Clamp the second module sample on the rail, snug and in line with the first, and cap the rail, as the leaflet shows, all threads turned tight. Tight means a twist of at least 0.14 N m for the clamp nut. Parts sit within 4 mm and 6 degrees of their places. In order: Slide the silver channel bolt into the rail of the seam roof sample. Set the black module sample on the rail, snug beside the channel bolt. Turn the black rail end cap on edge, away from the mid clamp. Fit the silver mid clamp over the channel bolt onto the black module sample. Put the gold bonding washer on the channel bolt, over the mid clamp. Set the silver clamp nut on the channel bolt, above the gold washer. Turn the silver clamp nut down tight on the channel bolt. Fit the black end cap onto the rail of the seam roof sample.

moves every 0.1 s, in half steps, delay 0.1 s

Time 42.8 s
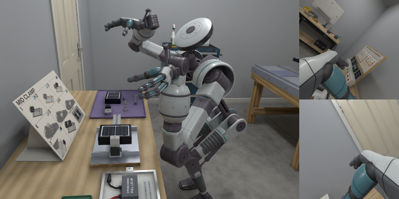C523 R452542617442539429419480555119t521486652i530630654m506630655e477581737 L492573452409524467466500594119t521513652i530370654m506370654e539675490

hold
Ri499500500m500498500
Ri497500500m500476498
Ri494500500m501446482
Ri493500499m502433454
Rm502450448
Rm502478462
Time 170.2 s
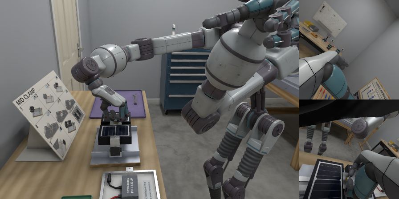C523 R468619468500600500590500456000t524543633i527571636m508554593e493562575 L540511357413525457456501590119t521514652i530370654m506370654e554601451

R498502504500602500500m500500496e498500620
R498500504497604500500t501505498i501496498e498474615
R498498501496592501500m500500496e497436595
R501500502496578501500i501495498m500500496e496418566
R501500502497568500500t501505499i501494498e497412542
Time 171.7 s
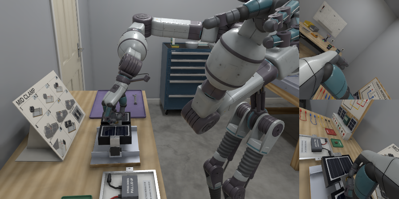C523 R469619470501600499425500433000t524544633i527572636m509555579e491534598 L540511358413525457456501590119t521514652i530370654m506370654e554601451

R503502500503600503500e495508417
R503502500504604502500e498508399
R503502497504606502500
R503502497504606499500e506522390
R504502499504594499500
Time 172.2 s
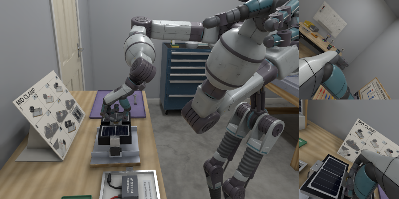C523 R469620470501600497402501518000t524544633i527572636m509555579e491538575 L541511358413525457456501590119t521514652i530370654m506370654e554601451

R504502499506576500500
R504502499506546500500
hold
R502502499503504500500
hold
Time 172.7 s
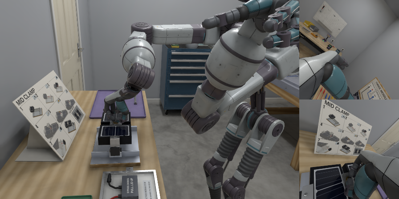C523 R469619470500600499420501560000t524544633i527572636m509555579e493542565 L540511358413525457456501590119t521514652i530370654m506370654e554601451

hold
R500502500502490499500t500506498i501493497e498490507
R500502500500478500500t500502499i500497499
R500502500500458500500t500499500i500501500
R498502501500440500500e493480556
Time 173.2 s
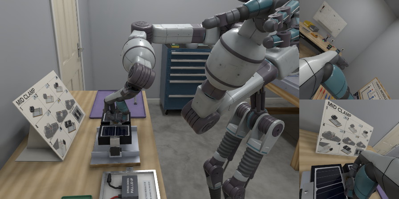C523 R469620470500600499414500552000t524544633i527572636m509555579e492540568 L540511357413525457456501590119t521514652i530370654m506370654e554601451

R498502501499418498500t500498500i500501500
R497500503497404500500i500501500e494476595
R497500503497396500500t500497500i500503500
R498498501497396500500t500497500i499503500e502484601
R497498500497400500500m500500501
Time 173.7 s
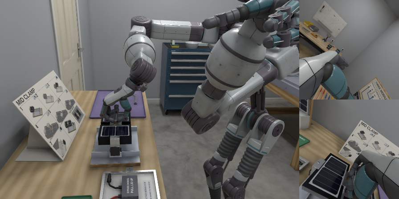C523 R469620470500600501403501475003t524541633i527575636m509555579e491535590 L541511358413525458456501590119t521514652i530370654m506370654e554601451

R496496498497406500500t500499500m500499507e506488571
R497502500496418498500i500500499m500500507e506474547
R497500500497430497500m500500507
R497496500497438497500t500501500m499500507
R497500500497442497500m499499506e501492510
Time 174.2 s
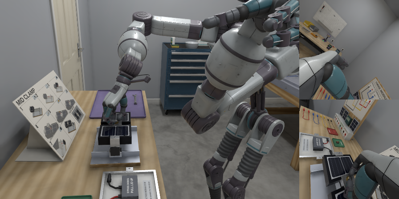C523 R469620469500600501446500416005t524540633i526576635m509555587e492529600 L540510358413525457456501590119t521514652i530370654m506370654e554601451

R496500498497446500500
R497496497497448500500m500500502
R499498498499448498500e499566511
R499498498499446498500e499600508
R500504500500440497500e502620496
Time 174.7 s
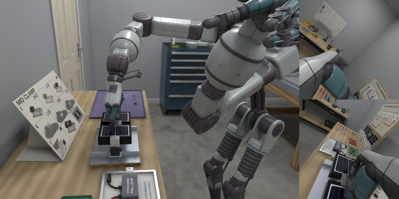C523 R468619469499600500492500400004t524540633i526576635m508554592e492540602 L541511357413525457456501590119t521514652i530370654m506370654e554601451

R499504498500434497500e506620476
R499502498499428498500
R500500497500418500500
R502500496500410500500
R505502496502402499500 L502502499
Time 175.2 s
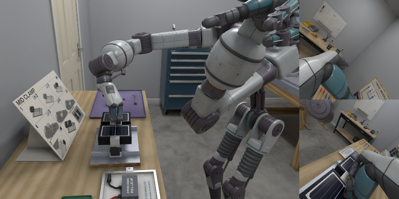C523 R468620469500600499555499416004t524540633i526576635m508554592e493560589 L540511358413525457456501590119t521514652i530370654m506370654e554601451

R502500496503400500500
R502498496503410500500e505488385
R503498497503428500500
R503498500504458502500
R500498500504484502500
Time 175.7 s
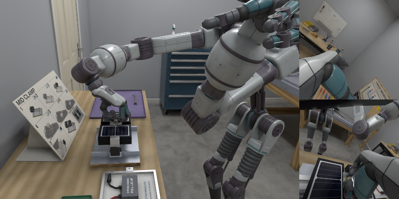C523 R469620468501600498597498477004t524540633i526576635m508554592e494560566 L540511357413525457456501590119t521514652i530370654m506370654e554601451

hold
R498500501
Rt500501500i500499500
R500500500501506502500t500504500i501495500
R500502500500516500500
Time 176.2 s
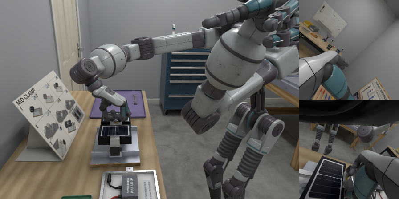C523 R469619468501600499598499479004t524541633i526576635m508554592e494559565 L540511358413525457456501590119t521514652i530370654m506370654e554601451

R498502501500532500500t500504500i501495500e496502538
R498500504500548500500t500499500i499500500
R500500503500570500500t501501499i500498499m500500499
R497502503500592500500t500502498i500498498m500500497e496504609
R497500503500598500500t500503499i500497499m500500496
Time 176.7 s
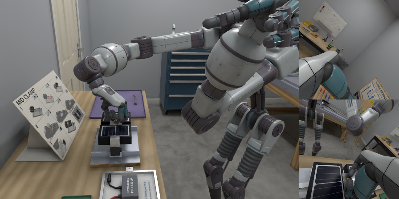C523 R469620468500600500580500440000t524543633i527572635m508554592e493561582 L540511358413525458456501590119t521514652i530370654m506370654e554601451

R497498503497594500500m500500496e499474603
R501502502497586500500t501503499i501496498m500500496e500460587
R500500500497574500500t501504499i501495498m500500496e498432565
R500500500496566501500i501494497m500500496e497406542
R500502503498562501500t501505498m500500496e498402525
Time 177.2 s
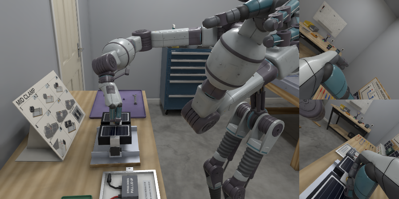C523 R468620469501600500516500401000t524543632i527572635m508554585e492546600 L541511358413525457456501590119t521514652i530370654m506370654e554601451

R500502503498558501500t500506498i501493497m500500496
R501502502498554501500e501438502
R501502502500552500500m500501497e502438493
R501502502501554502500
R501502502501556502500
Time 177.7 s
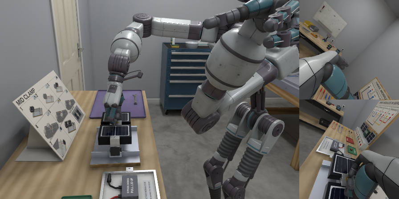C523 R468620469501600499466500406000t524544633i527572636m508555580e492529601 L541511358413525457456501590119t521514652i530370654m506370654e554601451

R501502502501560502500
R501502502501564502500e497508481
R501502502500572503500
R501502502501586502500e494510447
R503502500501596502500
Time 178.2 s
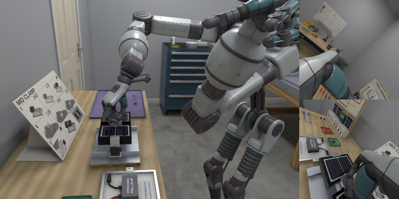C523 R469620470501600499419500441000t524544633i527572636m508555579e491531595 L540511358413525457456501590119t521514652i530370654m506370654e554601451

R502502499503602500500e496508406
R502502499504606502500
R503502497504608502500e504518388
R504502499504600502500
R503502497506584500500e510522413
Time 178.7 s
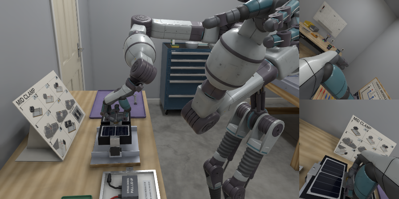C523 R469620470501600497404502529000t524544633i527572636m508555579e492536572 L541511358413525457456501590119t521514652i530370654m506370654e554601451

R503502497504560499500
R502502499504530499500
R502502499503508500500
hold
Rt501505498m500501499
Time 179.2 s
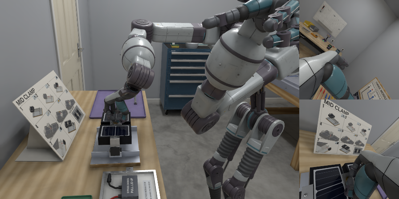C523 R469620470500600499420501560000t524544633i527572636m508555579e493538564 L540511358413525457456501590119t521514652i530370654m506370654e554601451

R502502499502496499500t501503499i501496498m500500499
R502502499500486500500t500501500i500499500m500499500
R500502500500472500500t500499500i500501500m500499501
R500502500500452500500e494482539
R497502500500432500500t500498500i500501500
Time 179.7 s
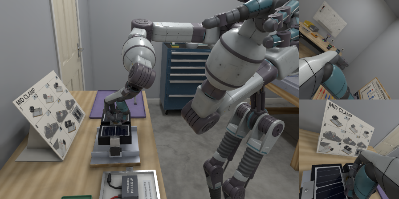C523 R469620470500600499413501548000t524544633i527572636m509555579e492536568 L540511358413525457456501590119t521514652i530370654m506370654e554601451

R497500500498412501500t500498500i500502500e494474582
R497498503497400500500t500496500i500503500
R498498504497394500500i500503500e500482605
R497500503497396500500t500498500m500500505
R497498500497402500500t500500501i500501499m500500507e505490583
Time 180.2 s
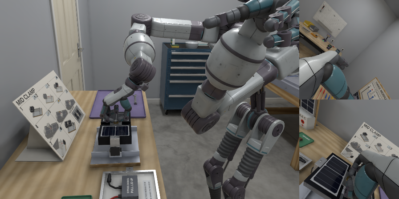C523 R469620470500600501405500468005t524540633i527576636m508555580e491531590 L541511358413525458456501590119t521514652i530370654m506370654e554601451

R497502500499410498500t500501500m500500507e505484561
R496500498496424498500t500501500m500500507e506472537
R496496498496436498500m500500506
R500498500497442497500
R500498500499444498500m500500503
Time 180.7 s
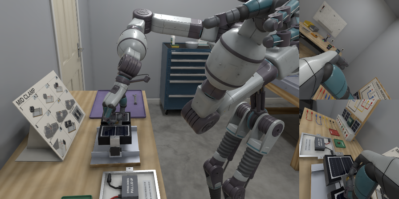C523 R469620469500600500449500414005t524540633i527577635m508555591e492526599 L541511358413525457456501590119t521514652i530370654m506370654e554601451

R496498498499446498500
R496500498499448498500
R499502498499450498500e496574514
R499500498499446498500e498606513
R500502500499440498500e502624499
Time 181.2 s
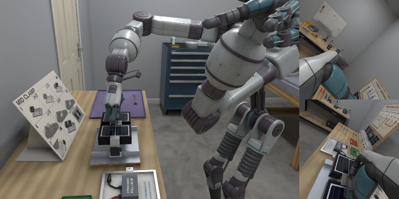C523 R469620469500600500494500400005t524540633i527577635m508554593e492539601 L541511357413525457456501590119t521514652i530370654m506370654e554601451

R499498498499434498500e505622478
R502502499499426498500e508620451
R502504499502412499500e506592421
R500502497502400499500
R502500496500394500500
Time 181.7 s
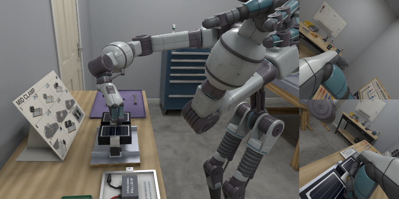C523 R468620469500600499559499419005t524540633i527577635m508554593e493564587 L540511358413525457456501590119t521514652i530370654m506370654e554601451

R505500496501400502500e504486378
R505500496503416500500e504468394
R502498499504440502500
R500500500504470502500
hold
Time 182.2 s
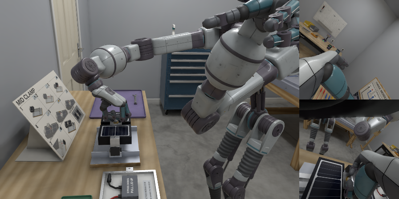C523 R469620468501600498598499478005t524540633i527577635m508554593e494561566 L541511357413525457456501590119t521514652i530370654m506370654e554601451

hold
hold
hold
R500500500501508502500i500499500
R500500500500516500500t500504500i500496500
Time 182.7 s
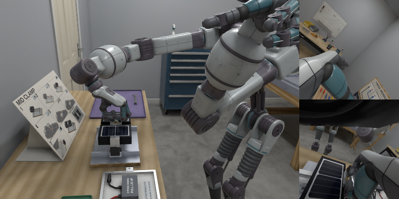C523 R469620468500600499598499479005t524540633i527577635m508554593e494560566 L540511358413525457456501590119t521514652i530370654m506370654e554601451

R498500501500532500500i500495500
R498500501500548500500t500504500i500495500e496502556
R497500503500574500500t500498500i501495500
R497500503500594500500t500500499i500499499m500500499e496502612
R498504504499602498500t500502498i500499498m500500497
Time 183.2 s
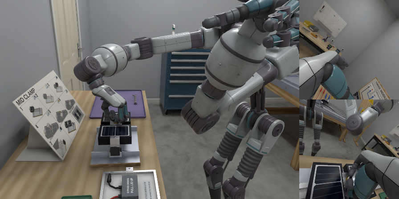C523 R468620468500600500579501438000t524543633i527571636m509554593e493561583 L540511358413525457456501590119t521514652i530370654m506370654e554601451

R500500503497600500500t501504499m500499496e497464608
R498500501497588500500t501504499i500497499m500500496e496430585
R501498502496572501500m500500496e497410558
R501502502497564500500t501504499i501495499m500500496e498414538
R501500502497562500500t501505499i501495498m500500496
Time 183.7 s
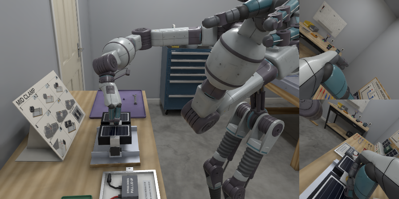C523 R468620469500600500513500401000t524543632i527572635m509554587e492544601 L541511358413525457456501590119t521514652i530370654m506370654e554601451

R501502502498558501500i501495497m500500496e500436513
R501502502498554501500t501506498i501494497m500500496e500434500
R501502502500554500500
R503502500500556500500t501507497i501493497m500501497
R503502500501558502500
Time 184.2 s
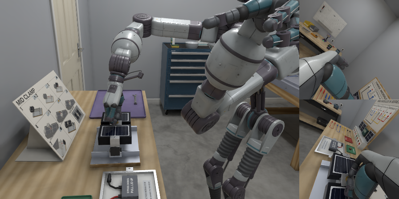C523 R468620469501600499462500408000t524543633i527572635m509554582e492531602 L540511358413525457456501590119t521514652i530370654m506370654e554601451

R502502499501560502500e498502483
R502502499501566502500
R503502500501578502500m500500499e495510460
R503502500501590502500
R503502497501598502500e495510417
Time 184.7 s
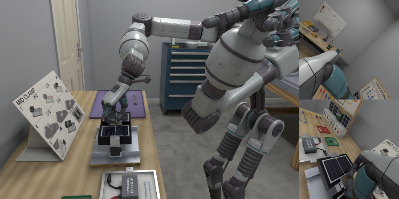C523 R469620470501600499415500447000t524543633i527572636m509555580e491534594 L540511358413525457456501590119t521514652i530370654m506370654e554601451

R503502497503604500500
R503502497504606502500e503514390
R506502498506606500500
R505502496506594500500e509522400
R505502496504576499500
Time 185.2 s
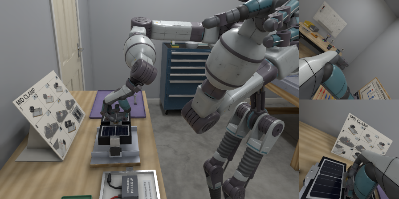C523 R469620470501600498407501536000t524544633i527572636m509555579e492538571 L541511358413525457456501590119t521514652i530370654m506370654e554601451

R503502497504546499500
R503502497503520500500
R502502499503504500500
hold
Rt501506498i501494497
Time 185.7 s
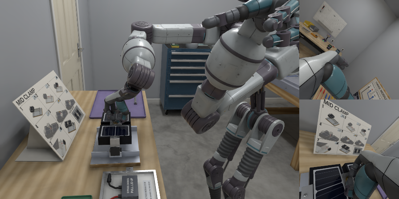C523 R469620470500600499420501560000t524544633i527572636m509555579e493541564 L540511358413525457456501590119t521514652i530370654m506370654e554601451

R500502497500492500500t500502499i500497499
R500502497500482500500t500499500i500501500
R500502500500462500500e495482528
R500502500500444500500t500498500i500501500
R498500501500422500500t500498500i500501500
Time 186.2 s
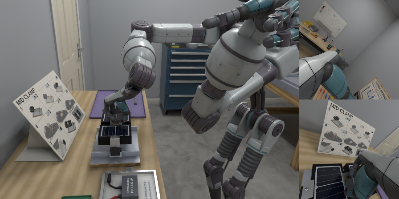C523 R469620470500600499410500544001t524543633i527573636m509555579e492538570 L540511358413525457456501590119t521514652i530370654m506370654e554601451

R498498501499406498500t500497500i500503500e493478590
R497498503499398498500
R497498503497396500500e501484602
R497500500497398500500m500499505
R499498498496402498500m500500507e507488579
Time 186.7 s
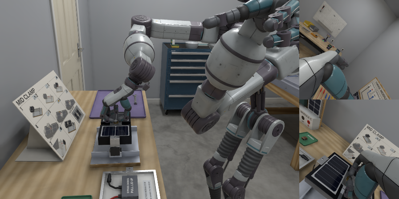C523 R469620470500600501408500461005t524540633i527576636m509555579e491533592 L540511358413525458456501590119t521514652i530370654m506370654e554601451

R497500500496414498500m500500507e506476553
R496498498496428498500m500500508e506468532
R499500498499438498500m500500506
R497498500499442498500m500500505
R497500500499444498500
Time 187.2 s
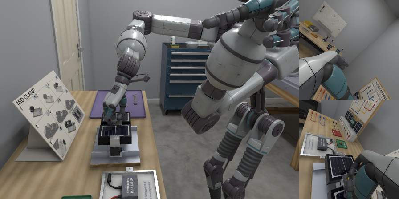C523 R469620469499600500453500412005t524540633i527576636m509555591e492528600 L541511358413525457456501590119t521514652i530370654m506370654e554601451

R497500500497446497500
R497498497497448497500e498556510
R499500498499448498500e498592510
R500502500499442498500e500616500
R500502500499434498500e504622483
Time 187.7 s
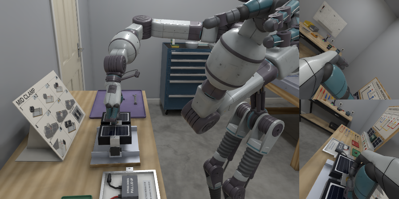C523 R468620469500600500500500400005t524540633i527576636m509555592e492544601 L541511358413525457456501590119t521514652i530370654m506370654e554601451

R499502498499430498500e506604461
R500502497502420499500
R502502496502412499500
R505500496502404499500e498512393
R503500497500398500500
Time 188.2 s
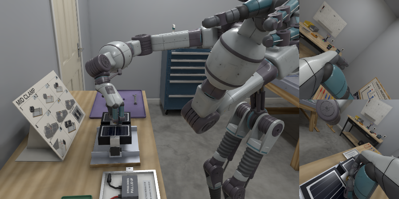C523 R468620469500600498565499424005t524540633i527576636m509555592e493561585 L540511358413525457456501590119t521514652i530370654m506370654e554601451

R503498497501406502500
R503498497503424500500e508484401
R502498499506452500500
hold
R500500500504496502500
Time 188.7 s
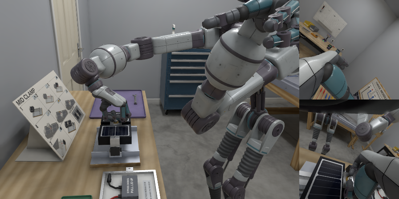C523 R469620468501600498598499479005t524540633i527576636m509555592e494559565 L541511357413525457456501590119t521514652i530370654m506370654e554601451

hold
R500500500500500500500t500501500i500498499
R500500500500506500500t500504500i500495499
R500500500500514500500t500505500i500494499
R498500501500528500500i500495500
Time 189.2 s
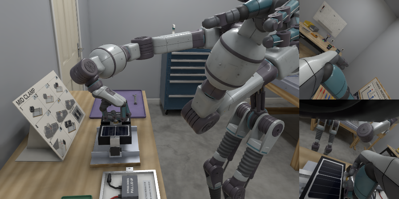C523 R469620468500600499597500477002t524542633i527573635m509555592e494559566 L540511358413525457456501590119t521514652i530370654m506370654e554601451

R497502503500542500500t500499500i500500501
R497502503500566500500t501501499i501498499e493504577
R497502503500590500500t501502498m500500497
R497498505500598500500t501504499i501496498m500499496e497494616
R498500504497594500500e499480606
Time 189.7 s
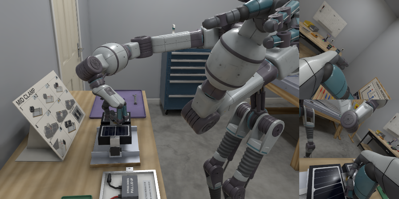C523 R468620468500600501570501429000t524543632i528571635m509555591e492559586 L540511358413525458456501590119t521514652i530370654m506370654e554601451

R500500503497588500500m500500496e499462591
R501500502497576500500t501505499i500495498m500500496e498440568
R502500499497568500500t501505498i501494497m500500496e497410545
R500500500498564501500t501506498m500500496e499398527
R500500503498558501500e502414514
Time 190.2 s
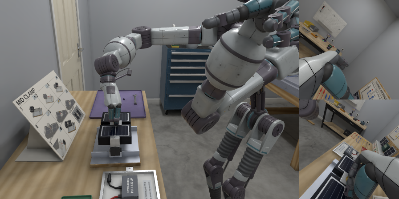C523 R468620469501600500507500400000t524543633i527571636m509554585e492541601 L540511358413525457456501590119t521514652i530370654m506370654e554601451

R501500502498554501500t501507497i501492496m500500497
R501502502498552501500m500501497e502436496
R501502502500550500500
R501502502501554502500
R501502502501558502500m500501498e501492489
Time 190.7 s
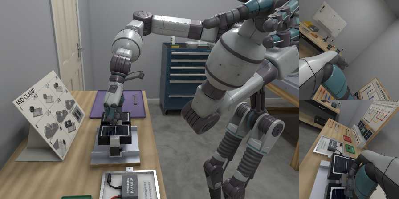C523 R468620469501600500460500408000t524544633i527571636m509555580e492528600 L540511358413525457456501590119t521514652i530370654m506370654e554601451

R501502502501560502500
R503500500500566503500
R503502500501580502500e493512456
R502502499501592502500
R503502497501600502500e495506415
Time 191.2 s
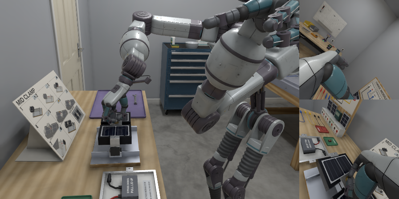C523 R469620470501600499414501449000t524544633i527571636m509556578e491531592 L540511358413525457456501590119t521514652i530370654m506370654e554601451

R504500499501606502500
R503500497504608502500e503514390
R505500496506606500500
R505500496506590500500e509520403
R505500496506570500500
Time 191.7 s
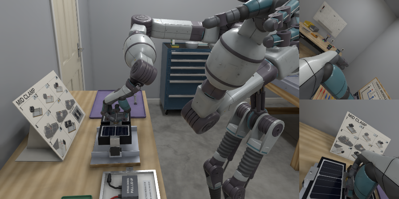C523 R469620470501600498408502539000t524544633i527571636m509556578e492535569 L541511358413525457456501590119t521514652i530370654m506370654e554601451

R503500497504540502500
R502500496503516500500
R500500497
hold
R500500497500498500500t501505498i501494497
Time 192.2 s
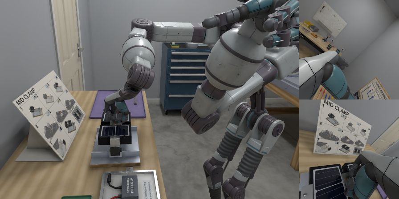C523 R469620470500600499420501560000t524544633i527571636m509556578e493537563 L540511358413525457456501590119t521514652i530370654m506370654e554601451

R500500497500490500500t500502499i500498499
R500500497500478500500t500499500i500501500
R500500497500458500500e496482532
R500500500500440500500t500498500i500501500
R497500503500420500500t500498500i500501500e493474575
